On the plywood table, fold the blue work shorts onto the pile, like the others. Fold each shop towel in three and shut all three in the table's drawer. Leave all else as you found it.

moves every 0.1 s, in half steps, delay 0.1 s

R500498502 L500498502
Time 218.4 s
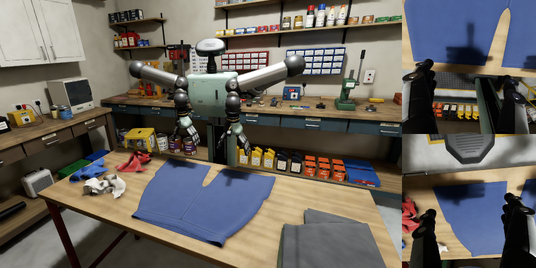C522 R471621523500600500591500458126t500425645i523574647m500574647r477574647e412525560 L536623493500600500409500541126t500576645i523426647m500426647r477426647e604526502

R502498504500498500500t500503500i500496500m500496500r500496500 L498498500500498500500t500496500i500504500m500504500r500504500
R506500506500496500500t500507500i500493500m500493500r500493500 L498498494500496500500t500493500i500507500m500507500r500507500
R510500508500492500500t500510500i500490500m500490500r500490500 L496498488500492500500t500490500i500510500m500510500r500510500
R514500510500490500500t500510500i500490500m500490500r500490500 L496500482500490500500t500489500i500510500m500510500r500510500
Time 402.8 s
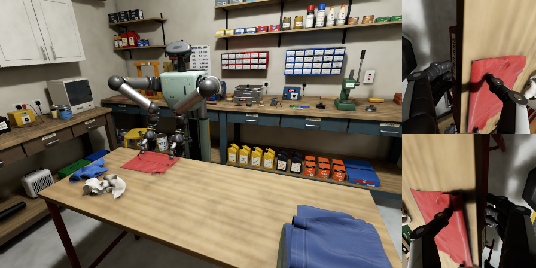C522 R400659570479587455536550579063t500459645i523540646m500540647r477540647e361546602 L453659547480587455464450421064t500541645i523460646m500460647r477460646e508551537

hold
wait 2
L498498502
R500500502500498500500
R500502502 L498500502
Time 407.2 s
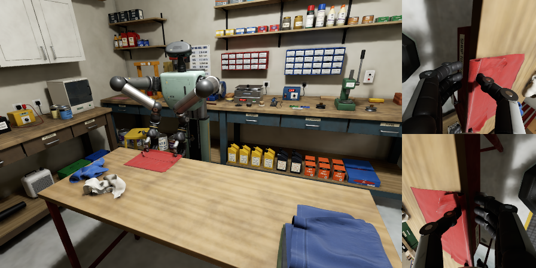C522 R403658577480586454535550579022t500478644i523518646m500518646r477518646e364547599 L456659553479587455464450421025t500522644i523479647m500480646r477479646e503552538

Rm500502500
R500500502t500503500i500499500m500499500r500499500 Lt500498500i500502500m500502501r500502501
R502498504t500503499 L500498504498500500500t500496499i500503499m500501500r500501500
R502498506500502500500t500501500i500499500m500499500r500500501 L500496504t500498500i500502500
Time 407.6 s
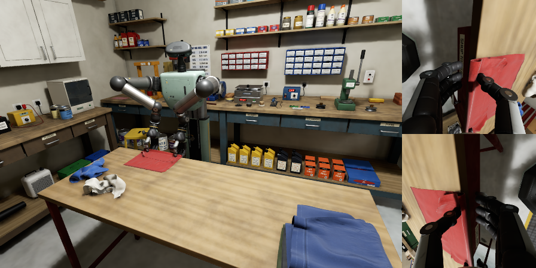C522 R404658577480586454535550579026t500477645i523521647m500521646r477520646e364547599 L456659554479587455464450421026t500523645i523479647m500479647r477480646e503552538

R502498506t500505500i500496500m500497500r500497500 L502496506t500496500i500503500m500503500r500503500
R502496504i500495500m500496500r500495500 L502494504t500495500i500505500m500505500r500505500
R500494502t500505500m500496500r500495500 L500494500t500494500i500506500
R500496500t500506500i500495500m500496500r500495500 L498494498t500494500i500506500m500505500r500505500
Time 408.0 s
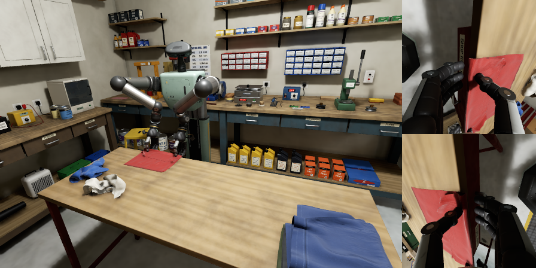C522 R404658578479586454536550579020t500479645i523517647m500518646r477518647e365547599 L456658554479586454464450421019t500519645i523483647m500482647r477482647e502552538

R498496496t500506500i500495500m500496500r500495500 L496494498t500495500i500505500m500505500r500505500
R498494496t500506500i500495500m500496500r500495500 L498494498t500494500i500506500m500505500r500505500
Rt500506500i500495500m500495500r500495500 L498496498t500494500i500506500m500505500r500505500
R500496500t500506500i500495500m500495500r500495500 L500496500t500494500i500506500m500505500r500505500
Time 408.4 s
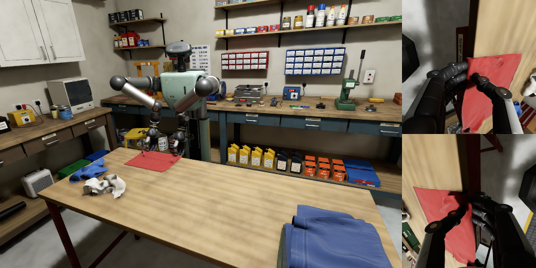C522 R403657577479587454536550579010t500485645i523512647m500513646r477512647e365546599 L456657553479586454464450421007t500513645i523490647m500488647r477488647e503551538

Rt500506500i500495500m500495500r500495500 Lt500494500i500506500m500505500r500505500
Rt500506499i500495500m500495500r500495500 Lt500494500i500506500m500506500r500505500
Rt500507499i500495500m500495500r500494500 Lt500493499i500505499m500507499r500506500
Rt500507499i500495500m500495500r500494500 Lt500498498i500504499m500509498r500506499
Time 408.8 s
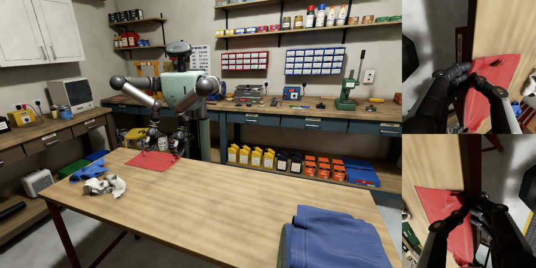C522 R403656577479586454536550579000t500490646i523507647m500508647r477507647e364545599 L455657553479586454464450421001t500509646i523496647m500490648r477493647e503550538

Rt500502500i500495500m500494500r500495500 Lt500494498m500506498r500502499
Rt500501499m500493499 Lt500490496i500504499m500508497r500503498
R500502502t500507497i500497499m500495498r500497498 Lt500486494i500505498m500509496r500504498
Rt500511496i500496498m500494497r500495498 Lt500485494r500505498
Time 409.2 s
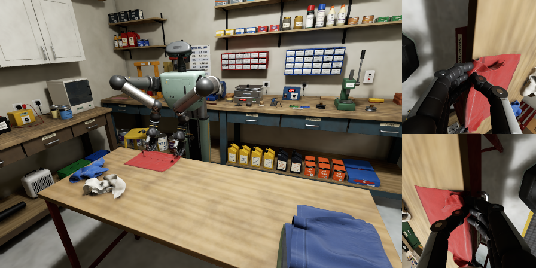C522 R403656577479586454536550579000t500491646i523502647m500506648r477502647e364545599 L456657553479586454464450421000t500509647i523499647m500491649r477496647e503551538

Rt500514494i500495497m500493496r500495497 Li500505498
Lt500486494
hold
Ri500499500
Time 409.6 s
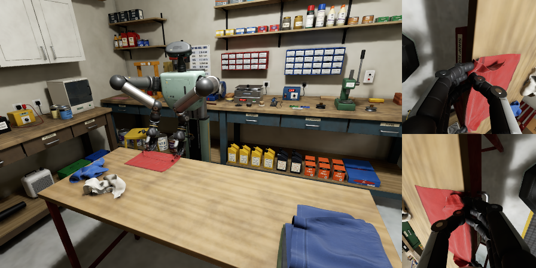C522 R403656577479586454536550579000t500494645i523497645m500507648r477498645e364545599 L456657553479586454464450421000t500507646i523500647m500490649r477499646e503550538

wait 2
R500496502502500500500 L500494500
R500490502 L500486500502502498500
R500484500502500500500 L500482500
R500482500 L500480502502500500500i500503498m500512495
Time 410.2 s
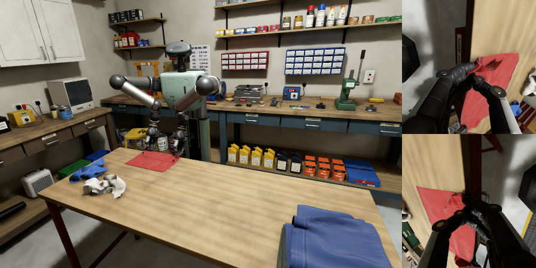C522 R403655577479587455536550579000t500496644i523497645m500509648r477497644e364544600 L455655553480587455463451421000t500506646i523503646m500490649r477500645e504549538

R500480502502500498500 L500480502502500500500
R500480502502500498500 L500480502502500498500
R500482500504500500500 L500480502502500498500
R500484500 L500482502502500500500
